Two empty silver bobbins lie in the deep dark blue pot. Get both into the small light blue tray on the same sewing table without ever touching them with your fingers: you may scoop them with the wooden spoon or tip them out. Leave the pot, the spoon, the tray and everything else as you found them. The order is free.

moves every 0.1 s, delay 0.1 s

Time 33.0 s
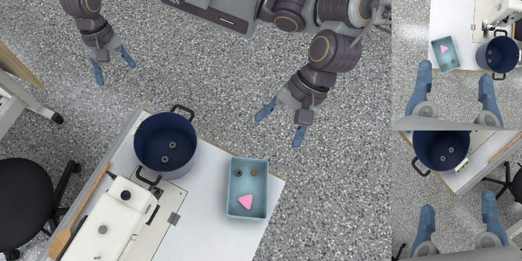C569 R448662350519592465418495442072e408603420 L535643306468586460421499561072e598611353

hold
R499500501 L494504506500503498500
R497500502 L484510514499507495500
R493500503 L472518525498512492500
R489500505 L463524533497516489500
R486500507 L458528539497519487500
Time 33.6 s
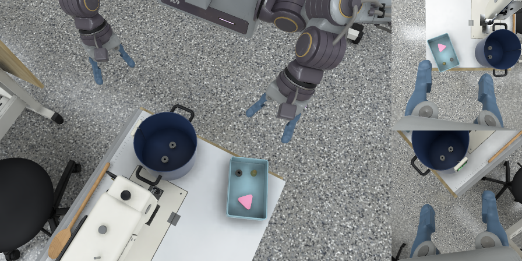C569 R446662351519592465418495442072e407603421 L528647312470587462428506569072e595608353

R483500509 L455530541497520486500
R481500510 L455531542497521486500
R480500510 L456531541498521486500e450477488
R481500510 L457531540498522486500e445482486
R482500509 L458531538498522486500e439484487
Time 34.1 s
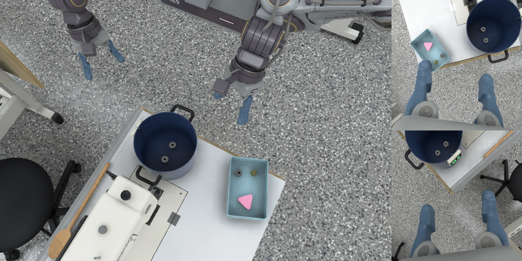C569 R439662355519592465418495442072e404605427 L511659327478591465451521585072e579598349

R485500508 L459530536497522486500e436485493
R488500506 L461530535497522486500
L464529532497522486500
R496500502 L467529529498522485500
L470528525498522485500
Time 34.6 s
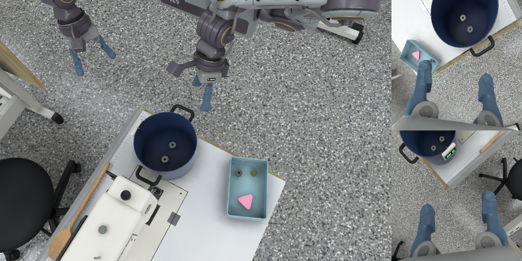C569 R434662357519592465418495442072e402607430 L496671340487593466483532593072e553593348

L472527521497521486500
R500500500 L476527518497521486500
L479526514497521486500
L484525510497521486500e460506514
L488523505497520487500
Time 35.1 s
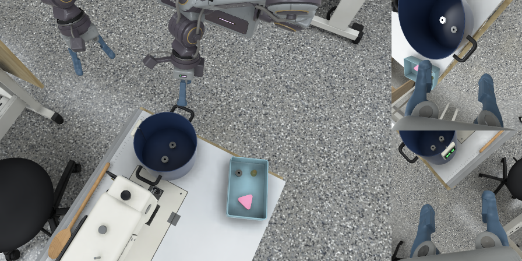C569 R434662357519592465418495442072e402607430 L486681347496594465517535592072e532595352

L492520502497518488500
L495516499498516490500
L498511498498511493500
hold
hold
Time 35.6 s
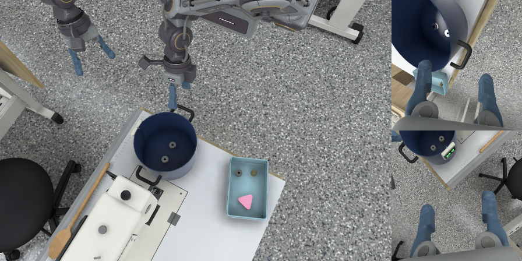C569 R434662357519592465418495442072e402607430 L484687347501593462540534585072e524597355

L500501500500501499500
hold
hold
L500501499
L499510497
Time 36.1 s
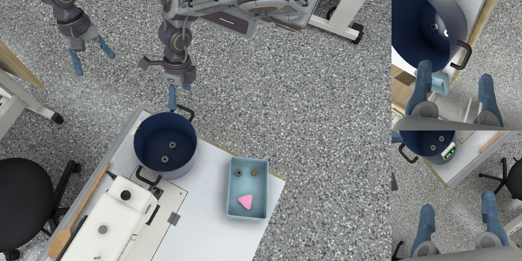C569 R434662357519592465418495442072e402607430 L484688347501593462541534585072e524597356

L499521494500501500500
L498533491
L498540487
L499542485
L500542485500501501500
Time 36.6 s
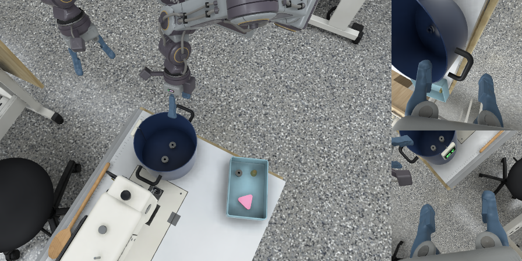C569 R434662357519592465418495442072e402607430 L484701343502593462541534585072e518604352

L500537486
L500531488
L500524490
L501519492
L501512495
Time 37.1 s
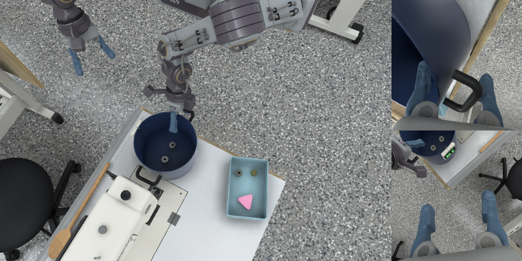C569 R434662357519592465418495442072e402607430 L484712338501593462542534584072e514613348

hold
hold
L501502499500500499460
L501502499500500499460
L501502499500500499460
hold
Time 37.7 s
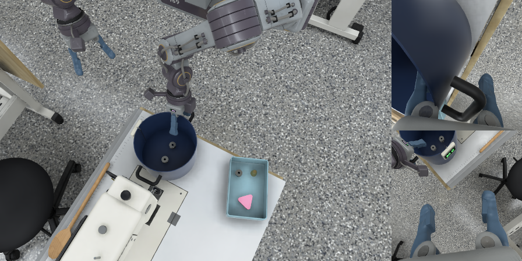C569 R434662357519592465418495442072e402607430 L484713338500592462542534584071e513613348

L501502499500500500460
L501502500500500500460
L501502500500500500460
L501503501500500499460
L501503501500500499490
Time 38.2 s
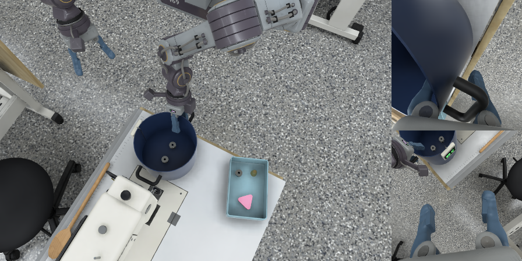C569 R434662357519592465418495442072e402607430 L483713338500592462542535584031e513613348

L501502500500500499490
L501502500500500499491
L500502499500500499490
L500502499500500500492
L500502500500500500493
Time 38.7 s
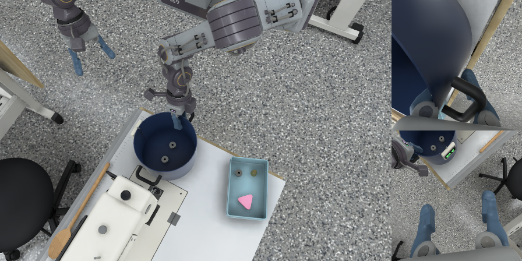C569 R434662357519592465418495442072e402607430 L484713338500592462542535584013e513613348

L500502500501500499494
L501502500501500499494
L501502500501500499494
L501502501502500498495
L501501501503500498495
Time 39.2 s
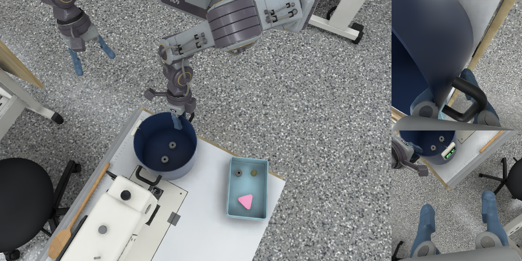C569 R434662357519592465418495442072e402607430 L484713338499592460541537583011e513613348

L502496503
L503489506
L505480510
L506473513
L505470512
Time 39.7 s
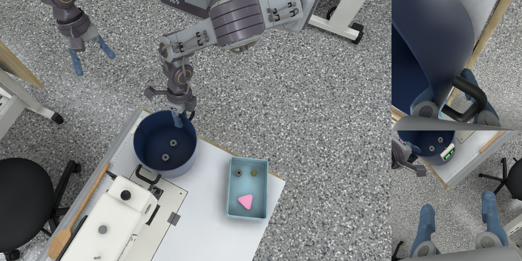C569 R434662357519592465418495442072e402607430 L485709340501593464542532585011e516610348

L504469510
L503477507
hold
hold
hold
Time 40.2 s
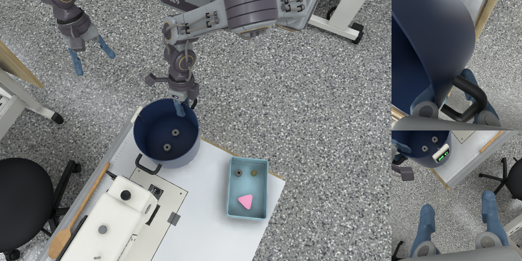C569 R434662357519592465418495442072e402607430 L486701343501593464542532585011e519604351

hold
L507491498502499505500
L515483497506497509500
L524475494511496513500
L529471492514494516500
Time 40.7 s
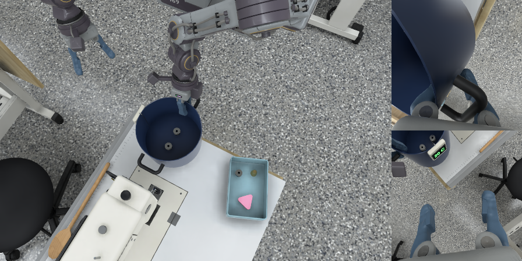C569 R434662357519592465418495442072e402607430 L490697343495595470538530588011e529601346

L530470491515494518500
L529470490516494518500
L528472488516494519500
L526474487515494519500
L524477485515493520500
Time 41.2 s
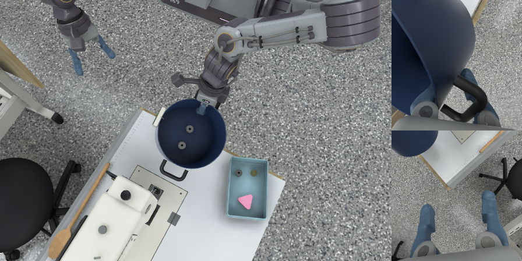C569 R434662357519592465418495442072e402607430 L501686339473596491525516595010e566603339

L522480485515493520500
L521484483515494521500
L520488483514494521500
L518492482513494521500
L517496482513493521500
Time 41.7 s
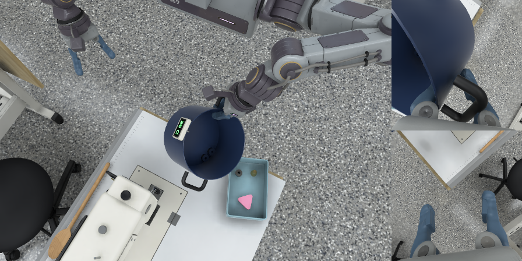C569 R434662357519592465418495442072e402607430 L510680332448585508515500599010e595620343

L515499482513493521500
L514501482513494522500
L513503483513494522500
L512503484512494522500
L511503485512493522500
